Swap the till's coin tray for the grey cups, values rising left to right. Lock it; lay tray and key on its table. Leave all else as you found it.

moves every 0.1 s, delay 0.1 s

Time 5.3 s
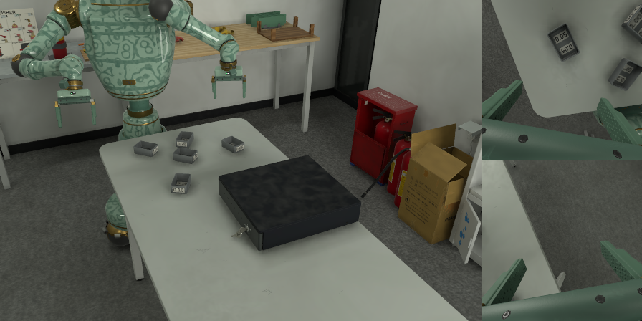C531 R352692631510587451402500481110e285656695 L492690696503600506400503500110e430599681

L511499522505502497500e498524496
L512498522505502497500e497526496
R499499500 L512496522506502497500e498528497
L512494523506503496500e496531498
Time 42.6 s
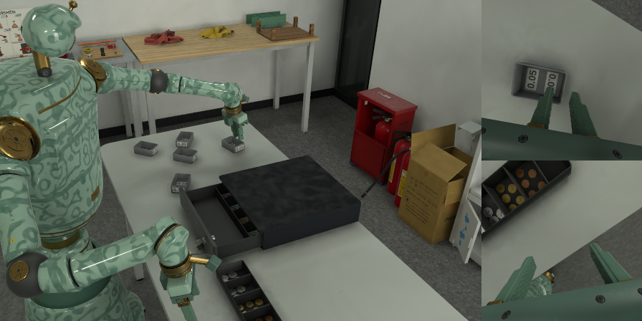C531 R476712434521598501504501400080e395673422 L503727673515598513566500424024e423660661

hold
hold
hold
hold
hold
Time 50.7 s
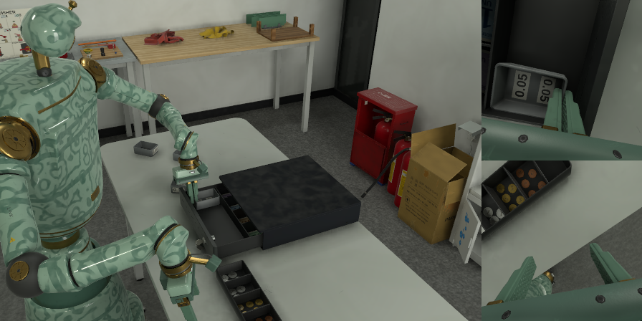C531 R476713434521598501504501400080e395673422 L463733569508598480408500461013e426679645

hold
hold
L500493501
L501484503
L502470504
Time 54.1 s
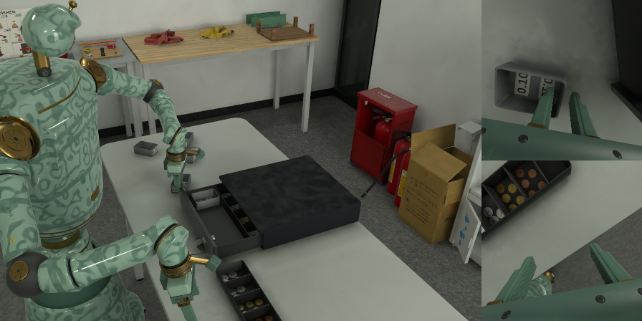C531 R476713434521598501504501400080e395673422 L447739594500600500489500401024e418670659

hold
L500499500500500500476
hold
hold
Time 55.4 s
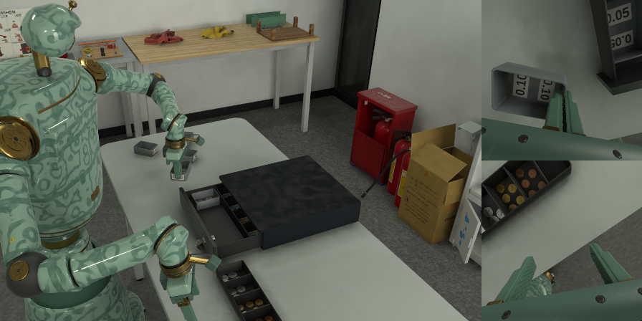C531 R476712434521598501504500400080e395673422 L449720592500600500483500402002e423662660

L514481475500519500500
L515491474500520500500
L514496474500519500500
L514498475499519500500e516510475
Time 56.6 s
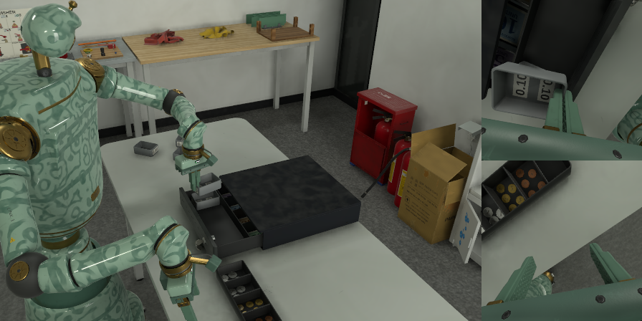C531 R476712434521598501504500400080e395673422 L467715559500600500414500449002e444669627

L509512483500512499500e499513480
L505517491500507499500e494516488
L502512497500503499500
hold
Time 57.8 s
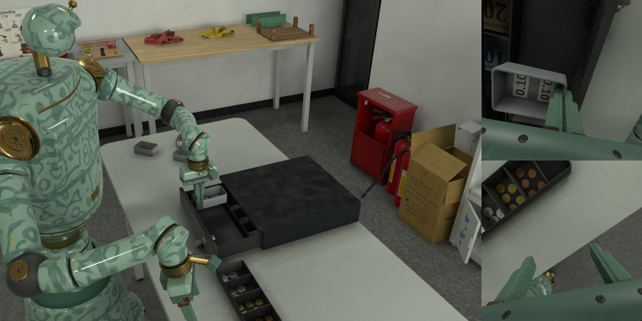C531 R476713434521598501504501400080e395673422 L470721554501600500408501461002e443673621

L500499500
L500500500
L500504500
L499509499
L499514499
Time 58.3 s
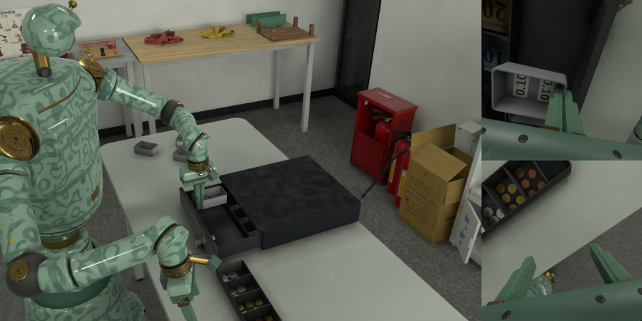C531 R476713434521598501504501400080e395673422 L470723554501600500408501461002e442675620

L499518500
L499522501
L499523502
L497516504
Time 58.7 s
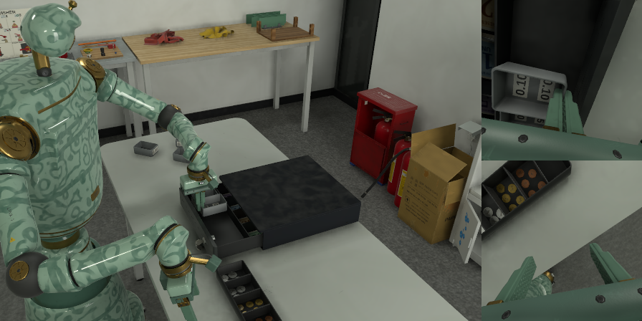C531 R476713434521598501504501400080e395673422 L470732554500600501408501461002e439679620

L496508507
hold
hold
hold
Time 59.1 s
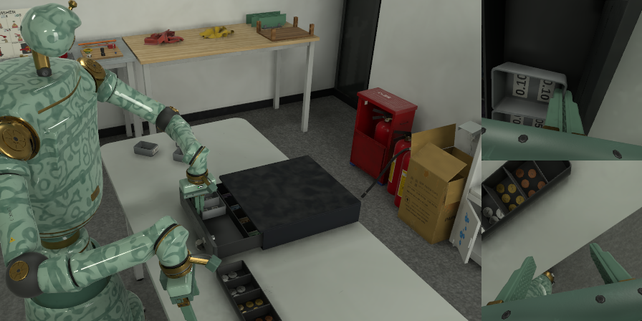C531 R476713434521598501504501400080e394673422 L469734555501600500408501461002e438681621

hold
L499500502500500500511
hold
hold
hold
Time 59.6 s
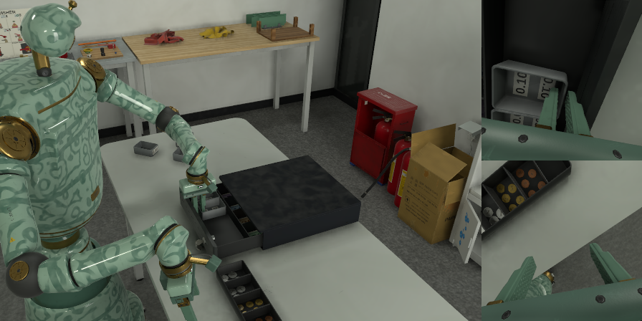C531 R476712434521598501504501400080e395673422 L469734556501600500408501461013e437681622

L501494500
L502485501
L502471501
L501458501
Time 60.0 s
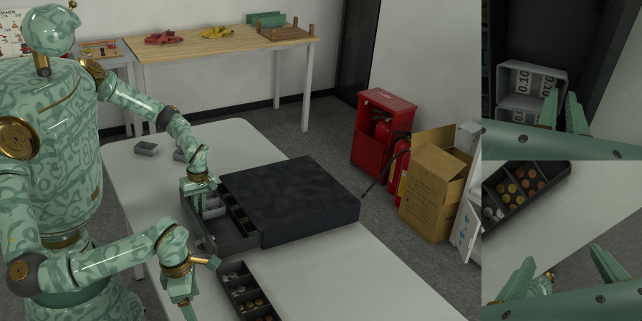C531 R476713434521598501504501400080e395673422 L469730556501600500408501461013e440677623

L499457510500498500511
L495466526500494501500e502479527
L491480541500491501500e491486538
L489494550500489501500e481492545
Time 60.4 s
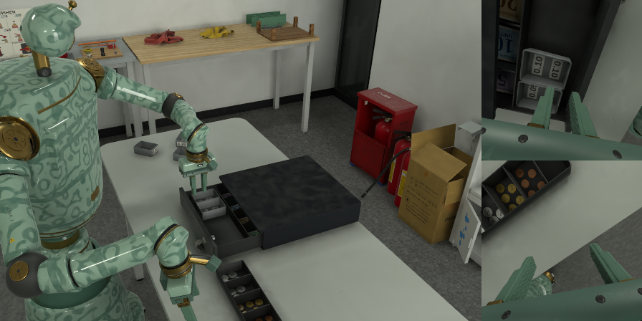C531 R476713434521598502504501400080e394673422 L468714563501600500410501456024e441668633

L488503553500488501500e474496546
L488506553501489500500
L488506553501489500500
L488505553500488500500
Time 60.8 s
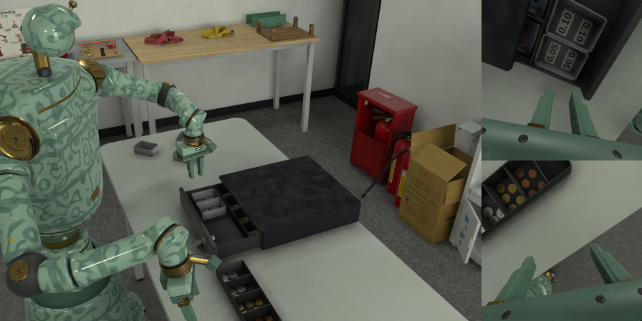C531 R476713434521598502504501400080e394673422 L464715586501600500419501441024e429666653

L488505553500488501500
L488506553501489501500
L488506552501489500500
L489505552500489500500
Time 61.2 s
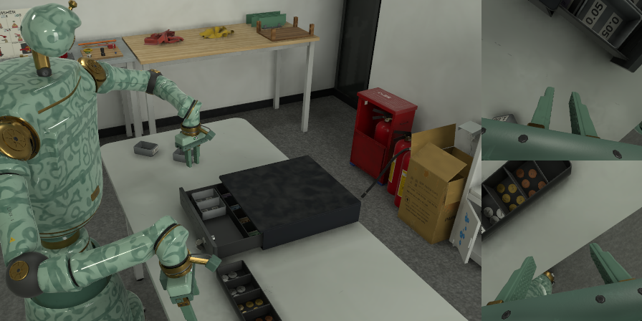C531 R476713434521598501504501400080e394673422 L459718609500600500431500428024e413658668

L489505553500489500500
L489505553501489500500
L488505552500489500500
L488505552500488500500
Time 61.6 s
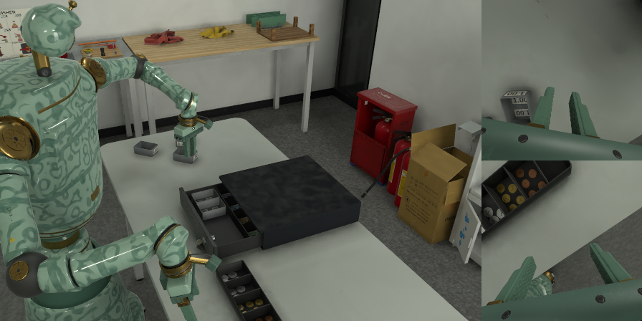C531 R476712434521598501504501400080e394673422 L454720631500600500444500417024e399644677

L488505553500488500500
L489505553501489500500
L489504553501489500500
L488504552500488500500
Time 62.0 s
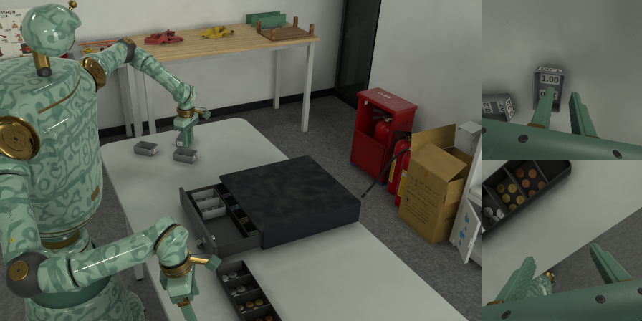C531 R476712434521598501504501400080e394673422 L450723654500600500459500409024e390632680

L488505552500489500500
L488505551500489500500
L490504544501490500500
L493503533501493500500
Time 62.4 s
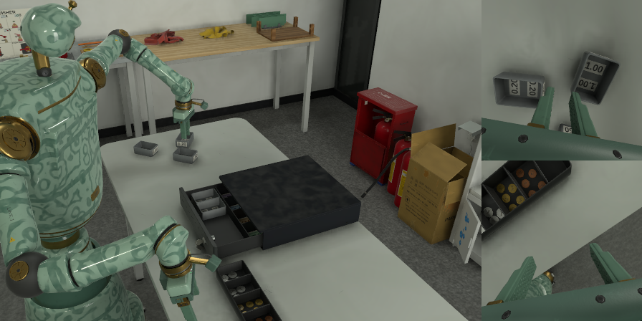C531 R476712434521598501504501400080e394673422 L445725676500600499475499403024e387626680

L495502520500496500500
L498500508
hold
hold
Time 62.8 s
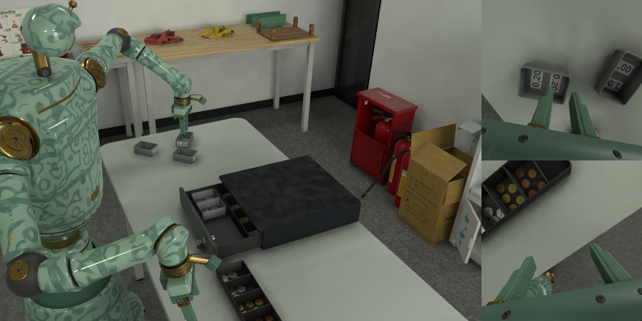C531 R476712434521598501504501400080e395673422 L444726684500600499480499402024e387626680

hold
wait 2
L500500499
hold
hold
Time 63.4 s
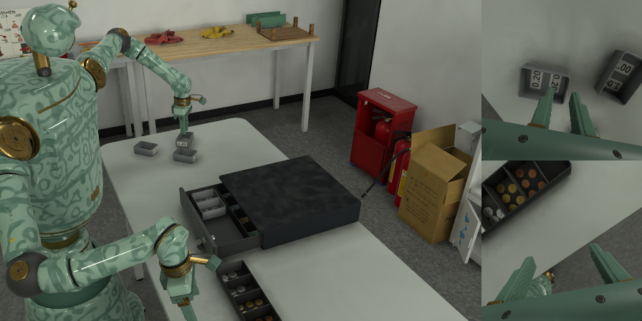C531 R476712434521598501504501400080e395673422 L444726683500600500480500402024e387626680

hold
L496506497500499500500
L493514495
L493521494
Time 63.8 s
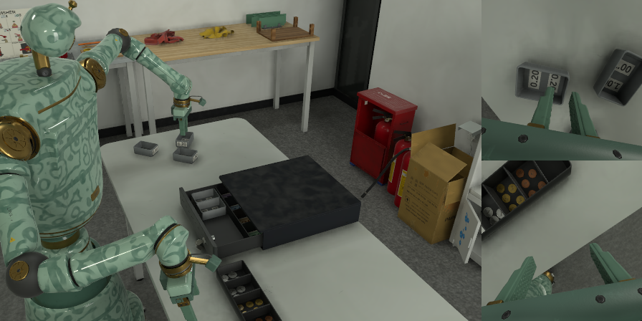C531 R476712434521598501504501400080e395673422 L442729682500600500481500402024e387627680

L494525495
L496524497501499500500
L498518499
L499509500
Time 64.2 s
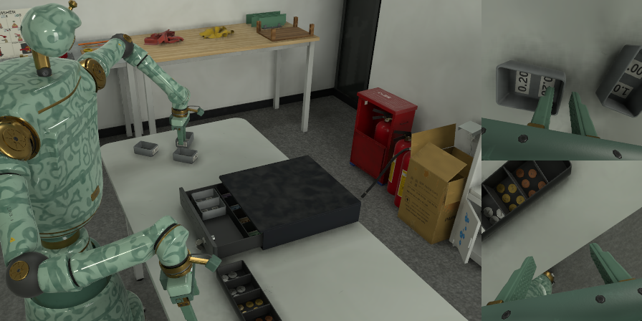C531 R476712434521598501504501400080e395673422 L441739681500600500482500402024e389633680

hold
hold
L500499500500500500476
hold
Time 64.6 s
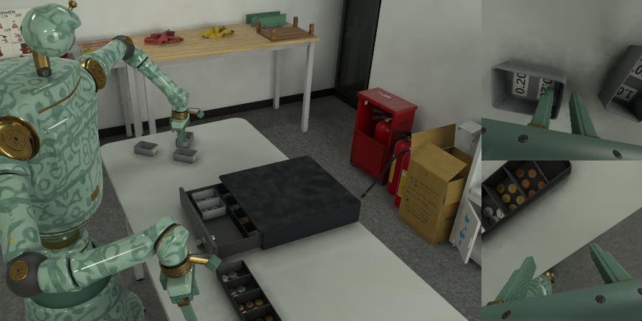C531 R476712434521598501504501400080e395673422 L441739681500600500482500402003e390633680

hold
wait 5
L500499501
hold
hold
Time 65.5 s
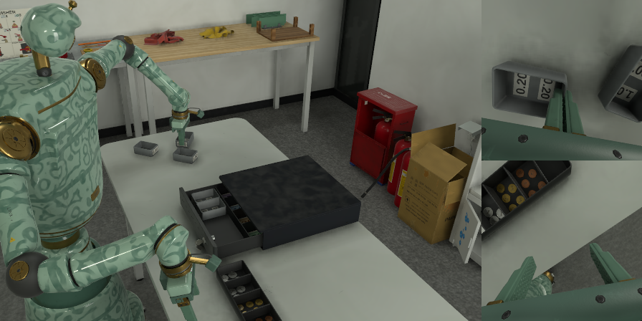C531 R476712434521598501504501400080e395673422 L441739681500600500482500402002e390633680

hold
L499490500
L499477500
L500463499
L501453497499501500500
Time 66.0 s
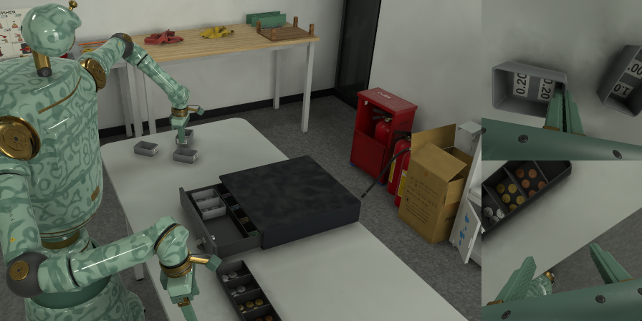C531 R476712434521598501504500400080e395673422 L441733681500600501482501402002e387627680

L503452488499503500500
L506457476500505500500e487482498
L509471463500507500500e496495499
L512486453499509500500
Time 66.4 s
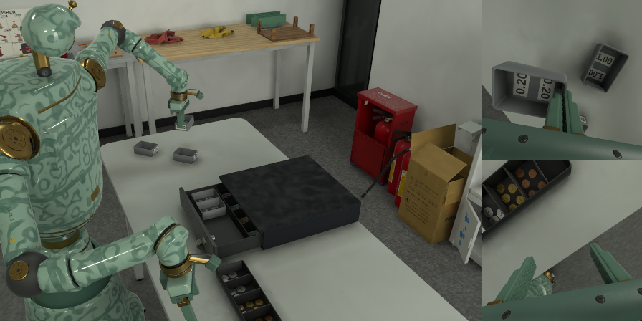C531 R476712434521598501504501400080e395673422 L443713674501600501477501403002e382618679

L513497447499510501500
L514499447500510501500
L514500447500511500500
L514501447499511500500
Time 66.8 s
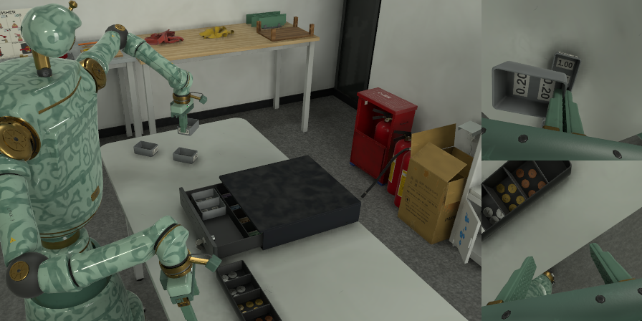C531 R476712434521598501504500400080e395673422 L448711652499600501462501407002e390629680

L513501447499510500500
L513500447499510500500
L513500447500511500500
L513500447500511500500e537543478
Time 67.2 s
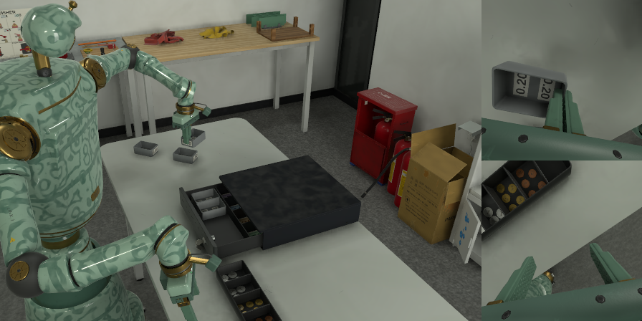C531 R476712434521598501504500400080e395673422 L454711629500600500448500415002e402650675

L514501447500511500500
L513500447500510500500
L513500447500510500500
L513500447499511500500
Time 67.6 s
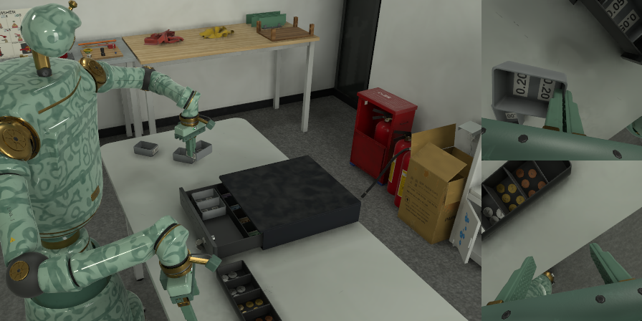C531 R476713434521598501504500400080e395673422 L459712606500600501435500424002e419663662

L513500447499511500500
L513500448500510499500
L513500448500510499500
L513499447499511500500e527510454
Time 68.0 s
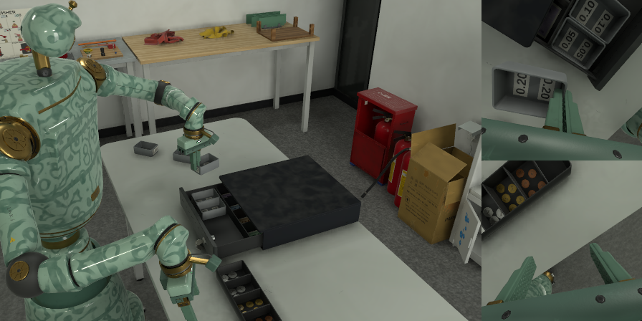C531 R476713434521598501504500400080e395673422 L465712583500600501424500435002e434669644

L513499447499511500500e524509452
L512500448500510500500e520507451
L513500448500510499500
L513501448499510499500
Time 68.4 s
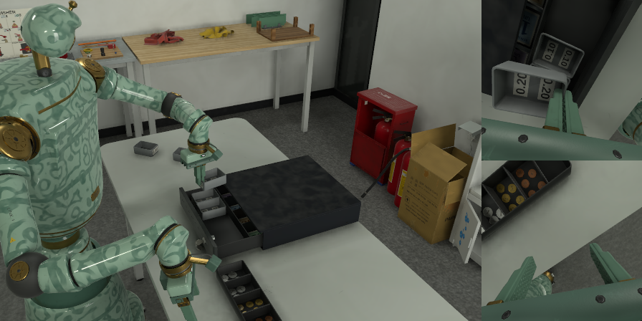C531 R476712434521598501504500400080e395673422 L471712560499600501414500448002e444671622

L512507453499510499500
L509514461499508500500
L505520477499505500500e494515473
L502521492e490517489
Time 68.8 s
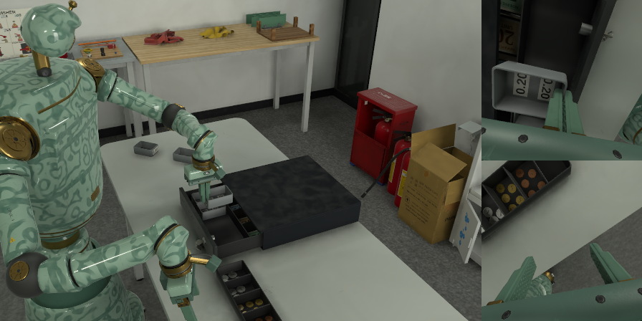C531 R476713434521598501504501400080e395673422 L475716541499600501408500460002e445674604

L500515500
hold
hold
hold
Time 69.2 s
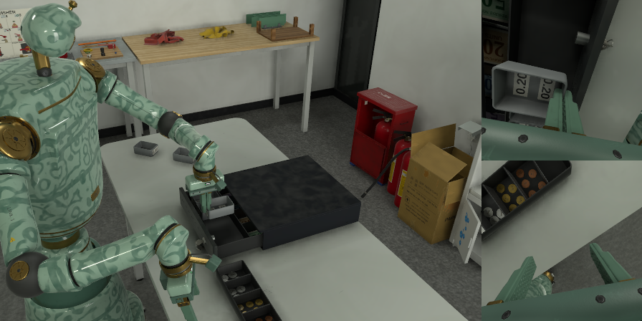C531 R476712434521598501504501400080e395673422 L476721540500600500408500461002e443677604

hold
hold
L500500501
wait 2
L499499501
hold
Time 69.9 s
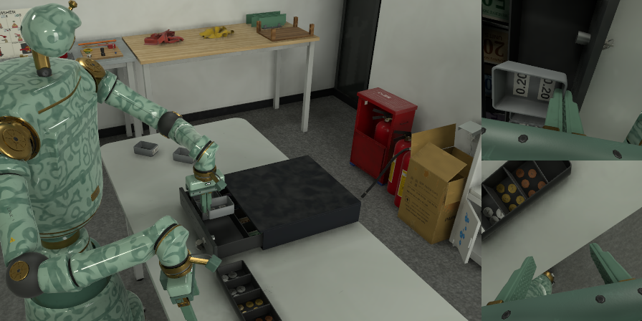C531 R476713434521598501504501400080e395673422 L476721540500600500408500461002e443677604

L499500500
L499503500
L499507500
L499513501
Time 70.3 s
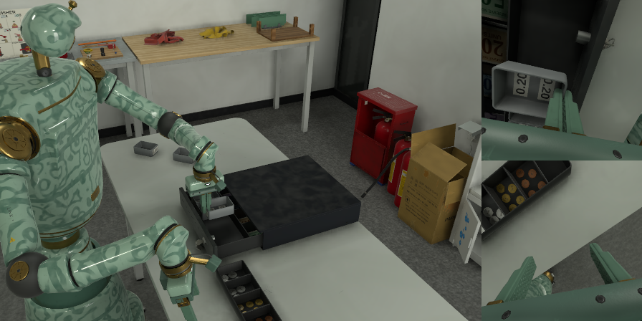C531 R476713434521598501504501400080e395673422 L476722540500600501408500461002e442678604

L499518500
L499522501
L499522502
L498516505
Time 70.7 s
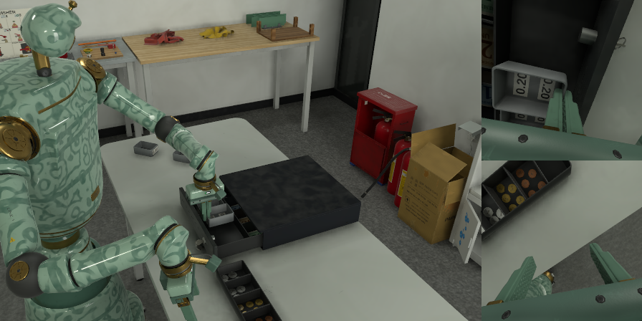C531 R476713434521598501504501400080e395673422 L476731541500600501408500461002e439682603

L496508506
L497502505
hold
hold
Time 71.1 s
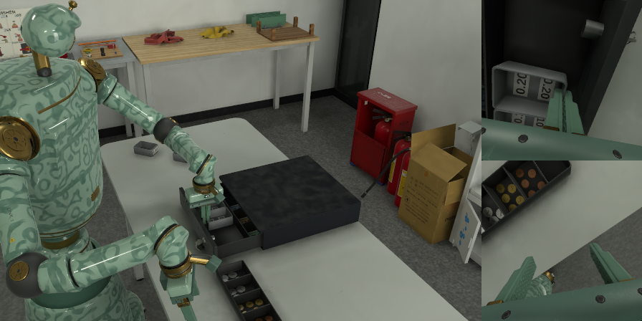C531 R476713434521598501504501400080e394673422 L475733542500600500408500461002e438684605

hold
L499499501500500500500
hold
hold
hold
L499499500500500500500
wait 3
L500500501500500500511
hold
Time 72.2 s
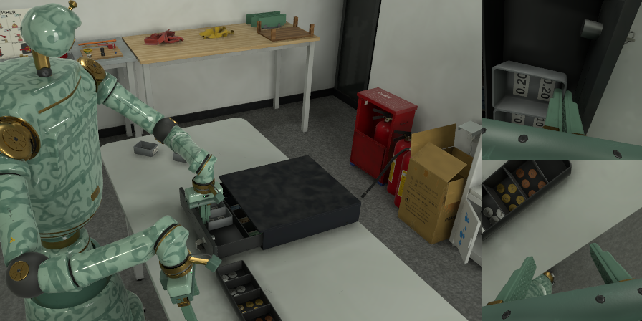C531 R476713434521598501504501400080e395673422 L475733542500600500408500461004e438684605

hold
hold
L500497500
L501489502501499500500
L502478504
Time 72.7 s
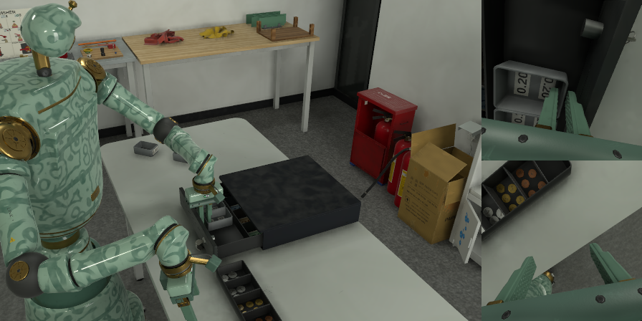C531 R476713434521598501504501400080e395673422 L475732542500600500408500461013e439683605

L502463504500499500500
L499455505500497501511
L492461515500492501500
L487474527500486500500
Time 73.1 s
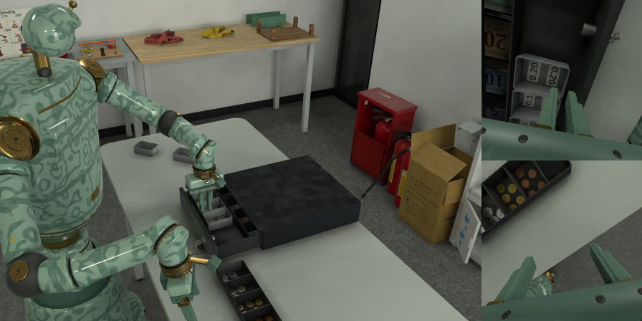C531 R476713434521598501504501400080e395673422 L475717544500600500410500457024e444674611

L484488534500482500500
L483498536501481501500
L482503536501481501500e488499537
L482504536500481501500e484501537
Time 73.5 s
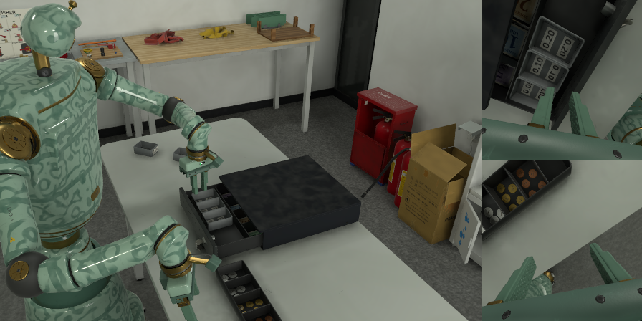C531 R476713434521598501504501400080e395673422 L468713559500600500423500436024e442671627

L482504537500481500500e483499537
L482504537501481500500e482496536
L482504536501481501500
L483504536500481501500
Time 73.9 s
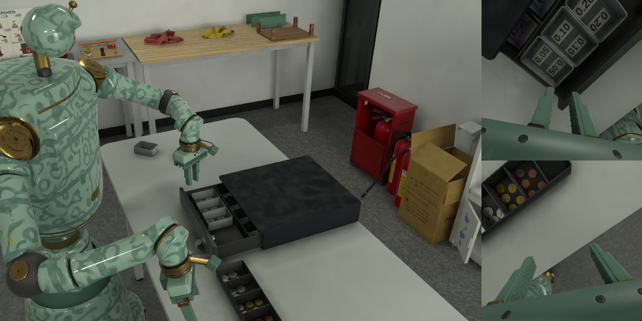C531 R476712434521598501504501400080e395673422 L461715574500600500445500417024e434670643

L483504537500481500500
L483504537501481500500
L483504536501481500500
L482503535500481500500
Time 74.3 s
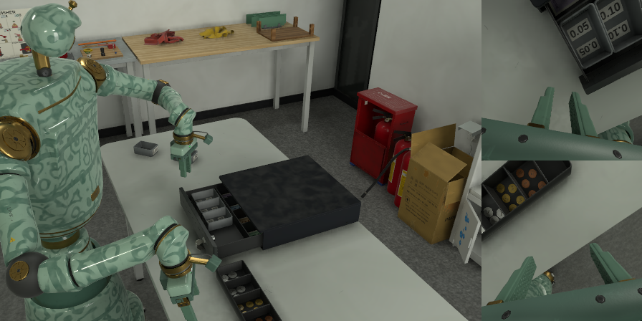C531 R476712434521598501504501400080e395673422 L454717590500600500471500404024e423666658

L482503536500481500500
L483503536500482500500
L483504536501482501500
L483504536501481501500
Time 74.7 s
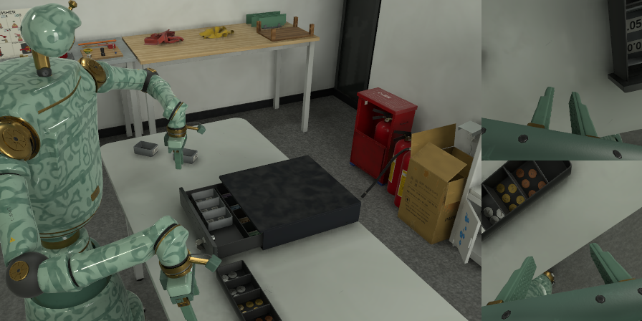C531 R476712434521598501504501400080e394673422 L446718606500600500498500400024e409657670

L483503536500481500500
L483503536500482499500
L483503536500482500500
L483503536500481500500
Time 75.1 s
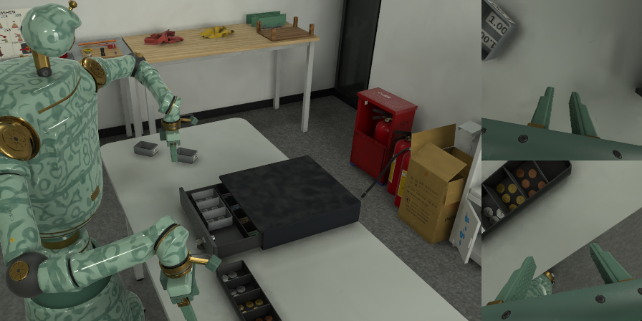C531 R476712434521598501504501400080e394673422 L439720621500600500527500404024e396642678

L483503536501481500500
L483503536501481500500
L483504536500481500500
L483503537500482500500
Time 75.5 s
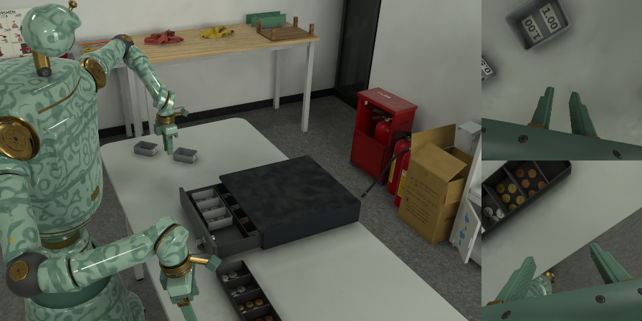C531 R476713434521598501504501400080e394673422 L432722637500600500553500415024e387627680

L483503536500482500500
L483503536500481500500
L483503536501481500500
L483503536501482500500
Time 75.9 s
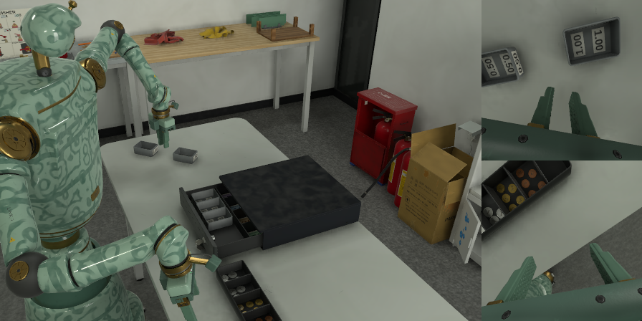C531 R476713434521598501504501400080e395673422 L425723653500600500575500434024e381615678

L483503535500482499500
L484503533500483499500
L487502526500486500500
L491502518500490500500
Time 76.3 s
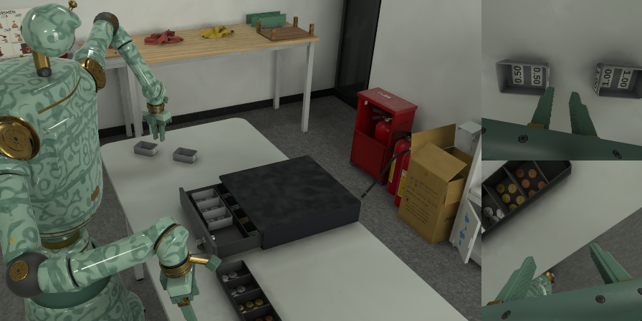C531 R476712434521598501504501400080e395673422 L418725667501600500589499455024e378610677

L496501509
hold
L499499500
hold
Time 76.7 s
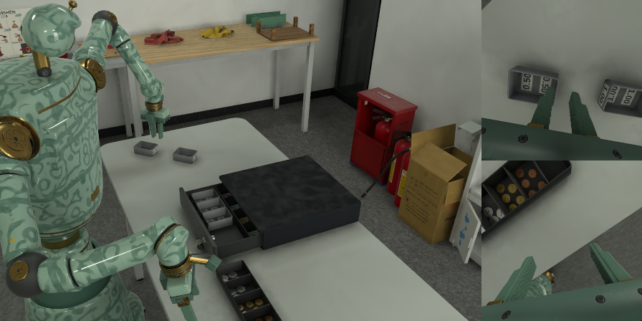C531 R476712434521598501504501400080e395673422 L417726671501600500592499461024e378609677

L499501499
L497507496500499501500
L494515493
L492523492500499500500
